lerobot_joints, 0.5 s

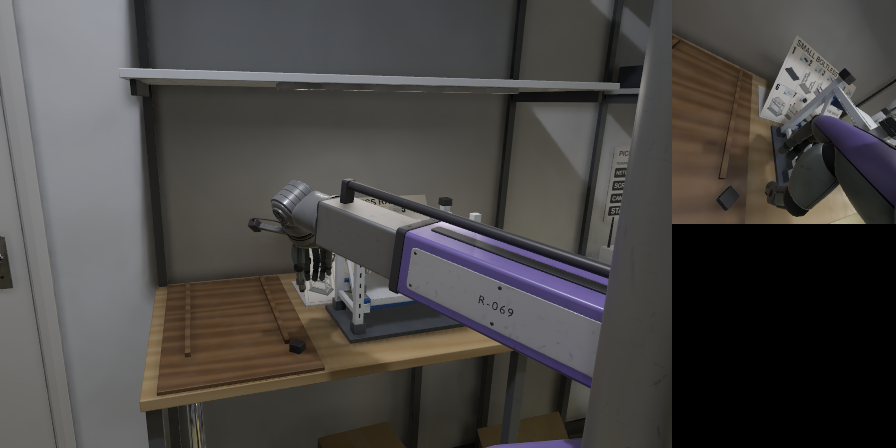R joints -37 96 149 -34 -76 61, 665 352 168, 4 -1 -100, 93 -36 4, 40, tips 15 20 122, 21 75 123, 4 75 123, -13 76 120, -28 77 107. Torso joints 693. Base. Camera -302 411 544, 96 -12 -25, -12 -99 1
{"j1.pos": -37.3, "j2.pos": 96.5, "j3.pos": 149.2, "j4.pos": -33.9, "j5.pos": -75.8, "j6.pos": 60.9, "grip.pos": 43, "thumb_x.pos": 14.7, "thumb_y.pos": 20.1, "thumb_z.pos": 121.7, "index_x.pos": 20.6, "index_y.pos": 74.9, "index_z.pos": 123.1, "middle_x.pos": 3.8, "middle_y.pos": 75.4, "middle_z.pos": 122.7, "ring_x.pos": -12.8, "ring_y.pos": 75.6, "ring_z.pos": 119.7, "little_x.pos": -28.1, "little_y.pos": 77.2, "little_z.pos": 107.3, "t1.pos": 693.3, "forward.pos": 0.0, "left.pos": 0.0, "turn_left.pos": 0.0}

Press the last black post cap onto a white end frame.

{"j1.pos": -40.4, "j2.pos": 88.2, "j3.pos": 173.9, "j4.pos": -36.0, "j5.pos": -79.1, "j6.pos": 78.6, "grip.pos": 43, "thumb_x.pos": 14.8, "thumb_y.pos": 20.0, "thumb_z.pos": 121.7, "index_x.pos": 20.6, "index_y.pos": 74.9, "index_z.pos": 123.1, "middle_x.pos": 3.8, "middle_y.pos": 75.4, "middle_z.pos": 122.7, "ring_x.pos": -12.7, "ring_y.pos": 75.7, "ring_z.pos": 119.7, "little_x.pos": -27.9, "little_y.pos": 77.2, "little_z.pos": 107.5, "t1.pos": 693.3, "forward.pos": -0.2, "left.pos": 0.2, "turn_left.pos": 0.0}
